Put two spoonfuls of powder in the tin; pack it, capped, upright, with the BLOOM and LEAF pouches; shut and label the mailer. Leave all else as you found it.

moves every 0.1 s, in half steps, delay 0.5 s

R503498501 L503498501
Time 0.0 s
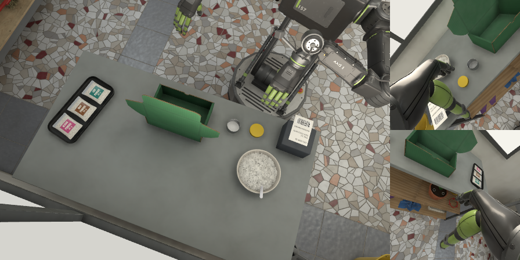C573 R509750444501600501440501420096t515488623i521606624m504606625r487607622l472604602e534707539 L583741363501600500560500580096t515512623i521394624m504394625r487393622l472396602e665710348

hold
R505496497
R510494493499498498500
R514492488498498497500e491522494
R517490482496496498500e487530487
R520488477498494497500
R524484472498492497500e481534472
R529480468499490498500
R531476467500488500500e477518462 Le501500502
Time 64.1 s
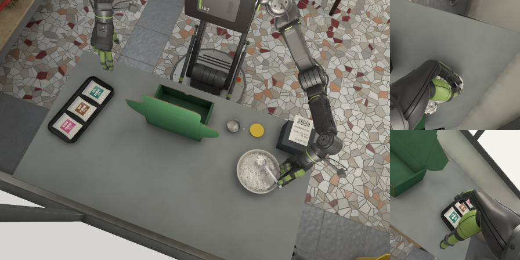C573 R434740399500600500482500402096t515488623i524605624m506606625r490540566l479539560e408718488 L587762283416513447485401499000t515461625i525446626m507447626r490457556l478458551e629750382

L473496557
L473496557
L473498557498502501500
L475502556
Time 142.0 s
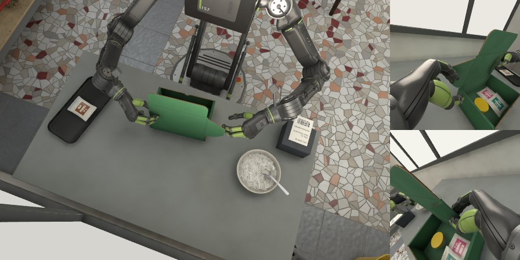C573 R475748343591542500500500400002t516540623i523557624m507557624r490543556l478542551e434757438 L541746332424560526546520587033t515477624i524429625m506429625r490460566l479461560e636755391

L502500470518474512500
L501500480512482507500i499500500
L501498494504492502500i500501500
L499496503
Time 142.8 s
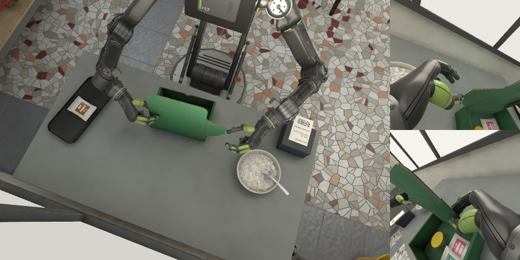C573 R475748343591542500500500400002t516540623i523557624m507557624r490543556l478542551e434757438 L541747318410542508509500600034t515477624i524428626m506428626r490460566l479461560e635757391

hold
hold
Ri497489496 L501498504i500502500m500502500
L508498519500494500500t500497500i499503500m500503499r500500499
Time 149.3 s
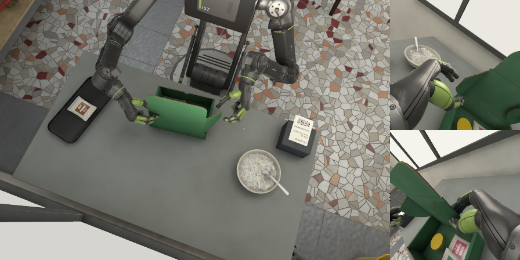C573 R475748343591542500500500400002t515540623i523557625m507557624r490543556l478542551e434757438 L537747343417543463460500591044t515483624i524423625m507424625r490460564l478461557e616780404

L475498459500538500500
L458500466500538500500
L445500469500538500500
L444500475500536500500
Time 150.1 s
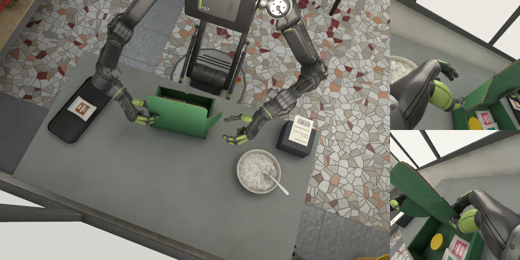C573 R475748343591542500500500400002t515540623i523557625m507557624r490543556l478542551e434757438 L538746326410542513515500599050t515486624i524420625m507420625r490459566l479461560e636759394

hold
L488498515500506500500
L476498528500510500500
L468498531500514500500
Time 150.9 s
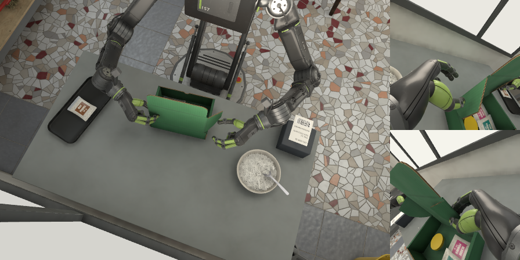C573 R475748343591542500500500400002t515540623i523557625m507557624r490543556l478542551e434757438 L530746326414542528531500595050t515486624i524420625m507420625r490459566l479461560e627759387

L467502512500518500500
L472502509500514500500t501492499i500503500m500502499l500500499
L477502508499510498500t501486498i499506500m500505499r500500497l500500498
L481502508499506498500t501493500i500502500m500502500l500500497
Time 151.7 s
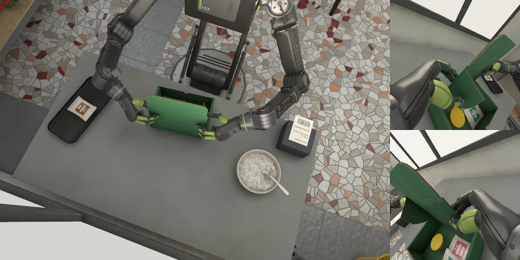C573 R475748343591542500500500400001t514540623i524557624m505556624r490543556l478542551e434757438 L517748335424542549554500584038t515479624i524426625m507426625r490459566l479461559e616760382

L483502497t500494499i500503499m500503499
Lt500493499i500503500m500504500
Lt501492498i500504499m500504499r500499499l500500499
Lt501492498i500504499m500504499
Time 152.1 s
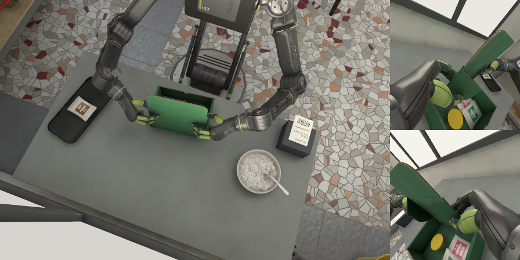C573 R475748343591542500500500400001t514540623i524557624m505556624r490543556l478542551e434757438 L514748335426542552557500582030t515474624i523429625m507429624r490460562l479461556e613760380

Lt501491498i500504499m500504499
L500498500t500491498i500504500r500500499
Lt500491498i499505500m500503500r500500498l500500499
Lt500492498i499506499m499503500r500500497l501499498
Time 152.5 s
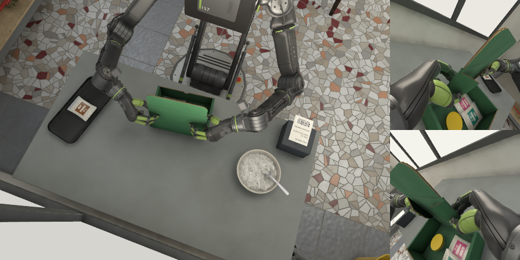C573 R475748343591542500500500400001t515540623i524557625m505556624r490543556l478542551e434757438 L511749335425542552557500582023t515471623i523433625m506433624r490459562l479460556e610760380

Li499506498m499504499l501499498
Lt501492498i499507498m500505499r500499497l501499498
Lt501490497i499508498m500505499l500499498
Li499508498m500505499r499499498
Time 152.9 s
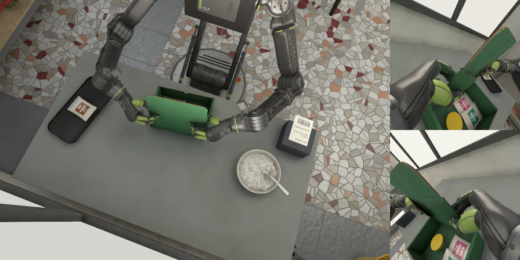C573 R475748343591542500500500400001t515540623i524557625m505556624r490543556l478542551e434757438 L511749335425542551557500582013t516465622i524436624m506437623r490459561l478460555e610760380

Lt501488496i499510497m500507498
Lt501486495i499511497m500508497
Lt501485494i499511496m500509496
Lt501483493i499512496m499510496
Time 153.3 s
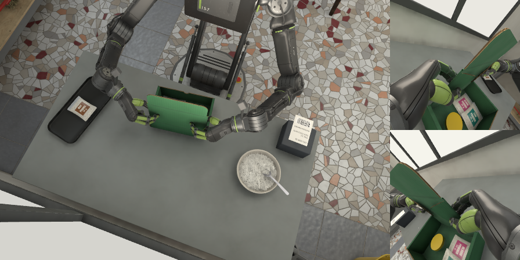C573 R475748343591542500500500400001t514540623i524557624m505556624r490543556l478542551e434757438 L511749335425542551556500583007t516461622i523438624m506440623r490458558l479459552e610760380

Lt501482493i498513496
Lt502480492m499511496
Lt502479491i498514495m499511495
Lt502477490i498515495m500512495
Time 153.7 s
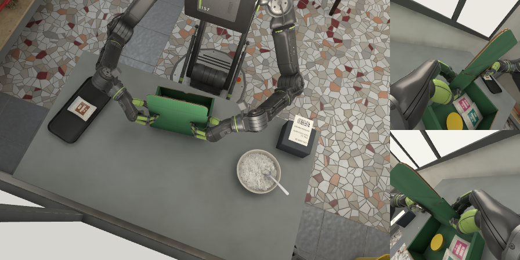C573 R475748343591542500500500400001t514540623i524557624m505556624r490543556l478542551e434757438 L511749335425542551556500583006t516461622i523439625m506440624r490458557l478458552e610760380

Lt502476489i498515494m499513494
Lt502475489i497516494
Ri497489496m500486492 Lt502474487m499514493
hold
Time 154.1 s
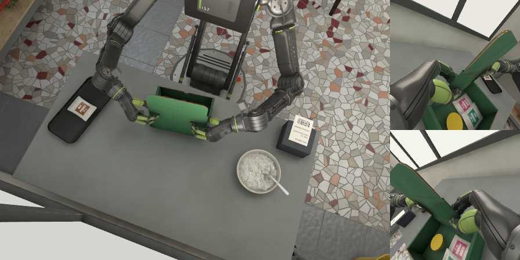C573 R475748343591542500500500400001t514540623i524557624m505556624r490543556l478542551e434757438 L511749335425542551556500583005t516461623i523440625m506441624r490458557l478458552e610760380

hold
hold
hold
hold
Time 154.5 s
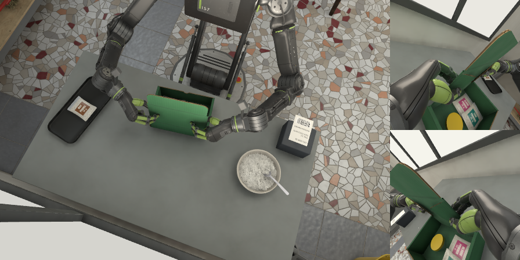C573 R475748343591542500500500400001t514540623i524557624m505556624r490543556l478542551e434757438 L511749335425542551556500583005t516461623i523441625m505442624r490458557l478458552e610760380

hold
hold
Ri498489495m503485491
hold
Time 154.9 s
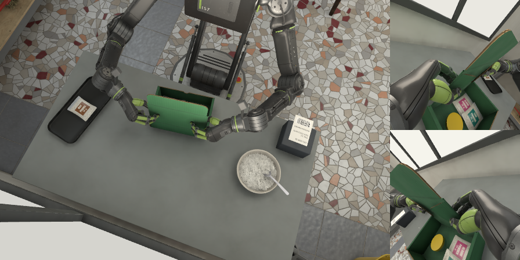C573 R476748343591542500500499400001t514539623i523556625m502556623r490543556l478542551e434757438 L511749334425542551556500583005t516461623i523441625m506442624r490458557l478458552e610760380

Rm502486492
Rm497489494 L499498503t502477489i498514494m500512494r500499499l500500499
Lt500483493i498511495m500509495
Lt501481492i498512495m500510495
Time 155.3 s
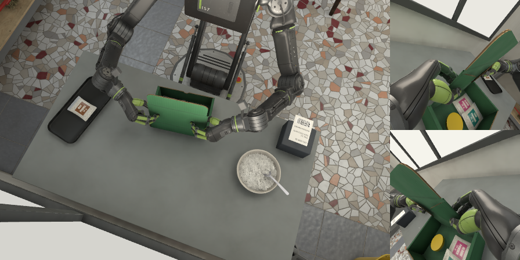C573 R476748343591542500500499400001t514539623i523556625m502556623r490543556l478542551e434757438 L511749335425542551556500583005t516461623i523441625m506442624r490458557l478458552e610760380

Rt497526487m499488494 Lt501478490i498514494m499512494
Lt502475488i498515494m499513493
Lt501478490i498513495m499512494
Lt502475488i497515494m499513493
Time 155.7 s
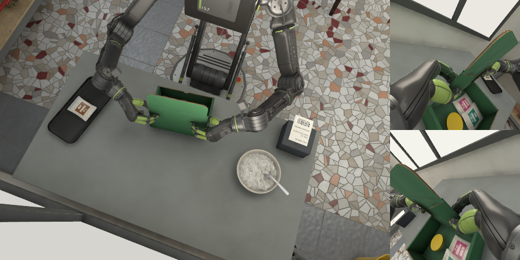C573 R475748343591542500500500400002t514539623i523556624m508556623r490543556l478542551e434757438 L511749335425542551556500583005t516461623i523441625m506442624r490457556l478458551e610760380

hold
Lt501483493i498511496m500509496
hold
hold
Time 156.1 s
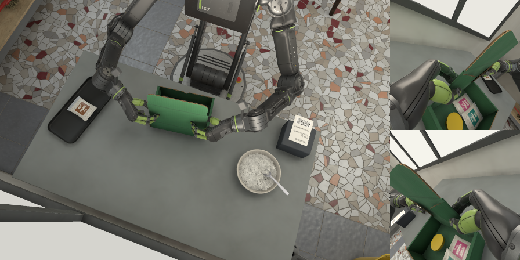C573 R475748343591542500500500400001t514539623i523556624m507556623r490543556l478542551e434757438 L511749335425542551556500583005t516461623i524441625m506442624r490457556l478458551e610760380

hold
hold
hold
hold
hold
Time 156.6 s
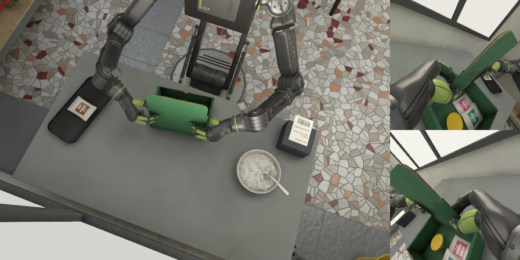C573 R475748343591542500500500400001t514539623i523556624m507556623r490543556l478542551e434757438 L511749335425542551556500583005t516462623i523441625m506442624r490457556l478458551e610760380

R502504503500494500500t498521490i499491497m499490495 L504498507t500486495i499509497m500508497
R506502508500486500500t499508497i500497499m499496498 L509496510500498500500t500495498i500504499m500503499
R503502512500486500500t500499500i500501500m500501500 L514496510t500501500i500499500m500499500
R499500513500490500500t500497500i500503500m500503500 L517494508498496501500t500503500i500497500m500497500
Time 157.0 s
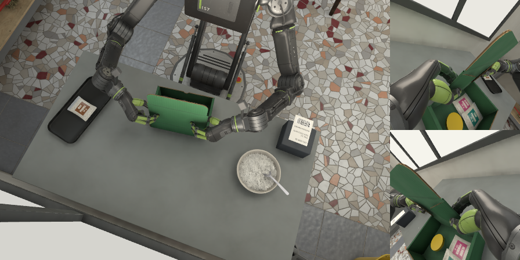C573 R475748343591542500500500400001t514539623i523556624m507556623r490543556l478542551e434757438 L511749335425542551556500583005t516462623i523441625m506442624r490457556l478458551e610760380

R490500514501498502500t499495500i500504500m500504500 L521494505498492501500t500504500i500495500m500495500
R481498515501506502500t500482500i501516500m500517501r500500503l500500502 L525496505500490500500t500518500i500484500m500483500r500500503l500501501
R471498515500516500500t500478500i500520499m500521500r500498506l501498505 L532498500500484500500t500520500i500481500m500481500r500500504l501502505
R462496516497524499500t501480500i500520499m499518500r501496505l500498503 L538498499500478500500t500520500i500485500m500486501r500501504l500502504
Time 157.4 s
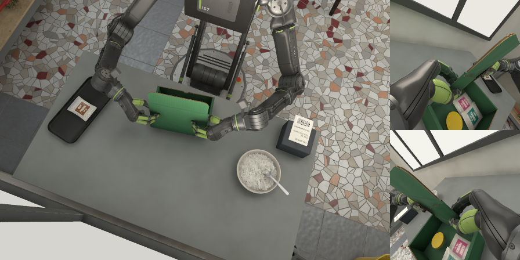C573 R476748344591542505506500400003t514539623i523557625m507557623r490543556l478542551e434756437 L512749336425542550555499583007t515463623i523441625m506442624r490457556l478458551e611761380

R450496519498530501500t501493500i500506500m499506500r500498505l501498505 L550498495500472500500t500507501i500497500m500497501r500502506l501502504
R440496521500532500500t501501501i500498501m499498501r500500502l500499504 L562498492500466500500t500499500i500503500r500501504l501501505
R431498523500534500500i500494501m500496501r500501503 L575498490500464500500t500496500i500504500l501500504
R431498523500534500500r500500502e469496562 L578498491500466500500r500500502
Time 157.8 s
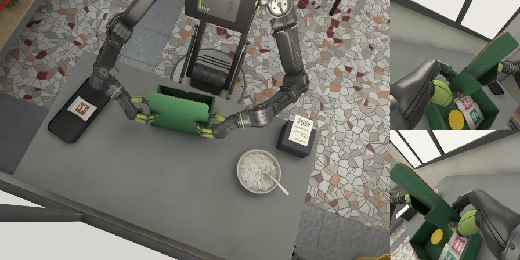C573 R474749346590542505505501400025t514527624i524568625m507568624r490543558l478542552e433756438 L516748336422542545550500587028t515474624i524430625m506430625r490457557l478459551e616761383

R455498516500522500500l500500501 L550498495500478500500l500500501
R483498507r500499501 L516498499
Rr500500501 Lr500501501
Rr500500501
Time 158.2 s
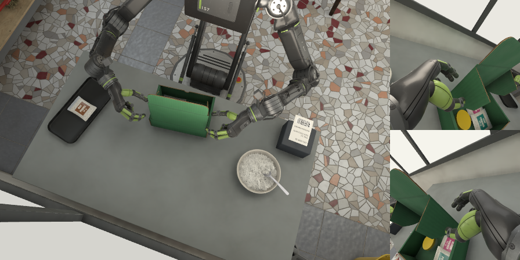C573 R462748349589542484483500401047t515516624i524579625m506578625r490541563l479539558e428758449 L528748334413543526529500596047t515485624i524422625m506423626r490459563l479461558e628761389

Lr500501501
hold
Rl501500500 L502496503
hold
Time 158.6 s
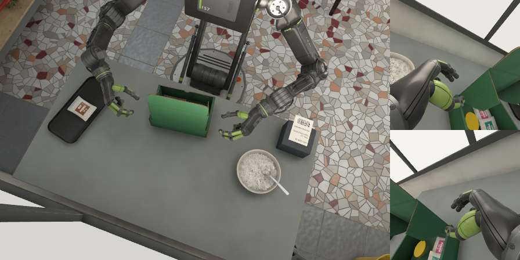C573 R454748351586543473470500405044t515517625i524576625m506576625r490540565l478539559e423758458 L536748332411543515516500599045t515483624i524423625m506423626r490459565l479461559e637760395

R499498503
L501498502
hold
hold
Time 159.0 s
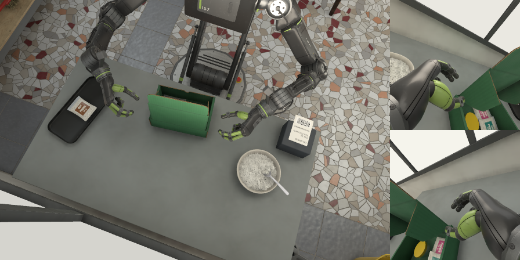C573 R454748351586543473470500405044t515517625i524576625m506576625r490540566l479539559e423758458 L536748332411543515517500599045t515483624i524423625m506423626r490460566l479461559e636760395

R501502497513502491500t500488500i500512500m500512500 L513454501491498490500t500496500i500504500m500504500
R500506493525504483500t500480500i500521500m500520500 L522410500483496478500
R499508491530506480500 L510388501479494473500t500498500i500501500m500502499
R499510491533506480500 L489394505479496473500t500487498i500506499m500506498r500500498l500499499
R497512492533504480500 L463398510479496473500t500495500i500503500m500503499r500500499l500499500
R499510491530504480500 L445404515480496475500t501484497i499509499m500509498r500500498l500499498
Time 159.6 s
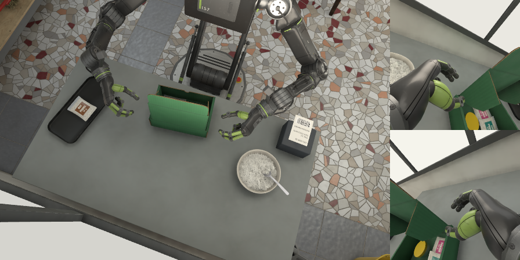C573 R454749351587541474470504405047t515515625i524578626m506578625r490540566l479539559e423758458 L537745332412545514516502599044t515483624i524424625m506424626r490460566l479461559e637758394

R500510493530506480500 L435408518480496475500t500506501i500498500m500498501r500500501l501500501
R500510493531506482500 L432412517480496475500i500497500
R503508493531504482500 L424424520480496475500t499510502i501495501r500500502l500500501
R504510492531504482500m500501500 L413438525479496476500l500500501
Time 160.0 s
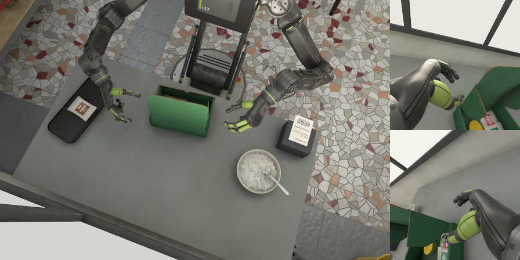C573 R454750349591535479468528409083t515498625i524597625m506596625r490540566l479539559e423755454 L538726331421561504514513598031t515475623i524429625m506429624r490460565l478461559e635748385

R504510492530506480500 L404460526480496477500
R506510491530506480500 L398480528483496478500
R508510490533504480500 L396496529483496478500
R509508489531504482500 L396504529484498480500
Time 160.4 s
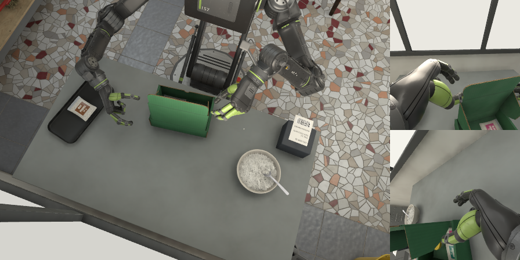C573 R454753347595524482472555421084t515497625i524597625m506596625r490540566l479539559e424752448 L522706334436576490515525596034t515478624i523428625m506429625r490460566l479461559e611730367

R510510491531504482500 L396510529484498480500
R513510491531506482500 L404510529485498481500e411464514
R513508491530506480500 L441504520491498490500
R514508493530506480500
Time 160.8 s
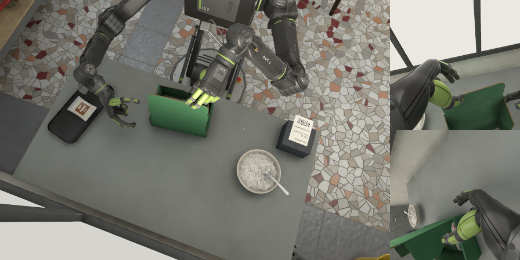C573 R455755345598514483479575438085t515497625i524597625m506597625r490540566l479539559e426750442 L501701339451584477518535592036t515479625i524428626m506428625r490460566l479461560e588718362

R516508492531504482500 L504498499498500501500
R520504491529504483500
R528504491521502488500
R538504489511502495500 L502498503
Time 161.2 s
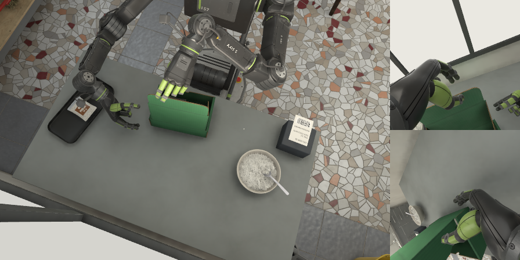C573 R456757342598505481487588455085t515497625i524597625m506597625r490540566l479539559e428749438 L482704344462587469522541588036t515479625i524428626m506428625r490460566l479461560e573712364

R547500490506500498500
R548498492
R530498494
R513498498
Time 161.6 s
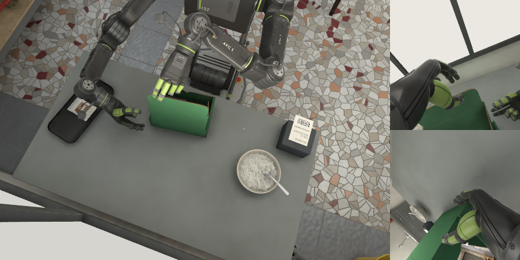C573 R460759340597496478499597476085t515497625i524597625m506597625r490540566l479539559e432747432 L482704344462587467521542588036t515479625i524428626m506428625r490460566l479461560e570711365

hold
hold
hold
hold
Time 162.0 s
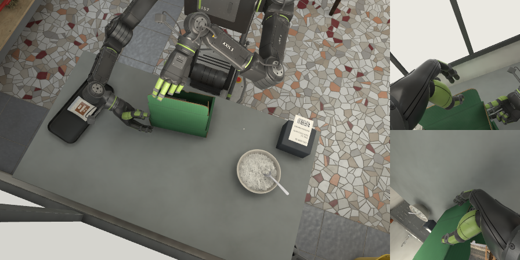C573 R468759338597495478500598480085t515497625i524597625m506597625r490540566l479539559e435748430 L482704344462587467521542588036t515479625i524428626m506428625r490460566l479461560e570711365

R503498501 L504498499
hold
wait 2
R503498505 L502518496t500488500i500512500m500511500
R503498508 L500536493t500493499i499503500m500502500r500500499l500500499
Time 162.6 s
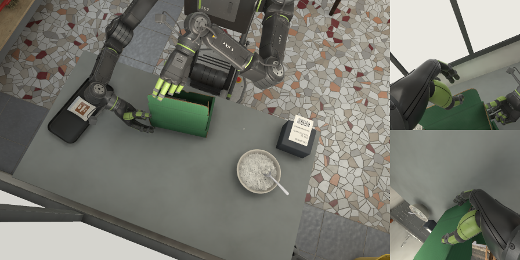C573 R469760338597495478500598480085t515497625i524597625m506597625r490540566l479539559e435748429 L482704344462587467522542588036t515479625i524428626m506428625r490460566l479461560e570711365

R504498509 L501538494498500501500t500495500i500505500m500503500r500500499
R504496509 L503530498t500496500i500505500m500505500r500500499
L503526501t500497500m500505500r500500501
R502498503 L502522503t500496500m500505500r500500501
L502514503t500495499i499504499m500502499
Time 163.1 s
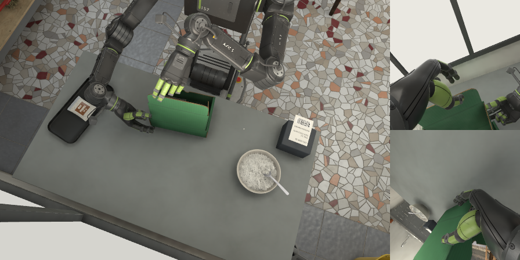C573 R469760338597495478500598479085t515497625i524597625m506597625r490540566l479539559e435749429 L482705344462587467522542588032t515477625i524430626m506430625r490460566l479461560e571712365

L503504501t501487496i499507497m500506497r500500497l501500498
Lt500497499i500502499m500502499r500500499l501500500
Lt501494498i499505499m500504499r500500498l500500498
Lt499507502i500497501m500501502r500500502l500500502
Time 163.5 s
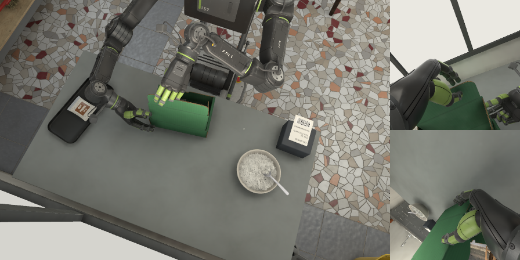C573 R469760339597495478500598480085t515497625i524597625m506597625r490540566l479539559e435750431 L482713343462586467521543588016t515469624i524439626m506437625r490460566l478461559e573718364

hold
Lm500502502
Lm500504500
Lm500505500
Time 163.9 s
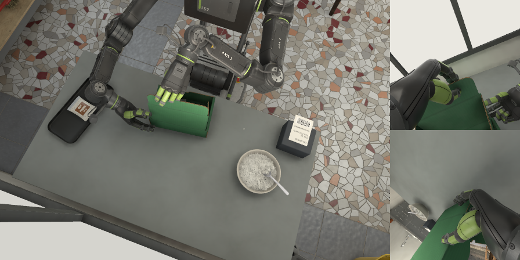C573 R469760339597495478500598480085t515497625i524597625m506597625r490540566l479539559e435750431 L482715343462586467521543588004t516461622i523443624m506442623r490460564l479461558e573718364

Lm500506500
Lt501490498i500503499m500503498r500500499l500500499
Lt502482495i499508498m500506496r500500497l500500497
Lt503476491i498511496m499508494l501500497
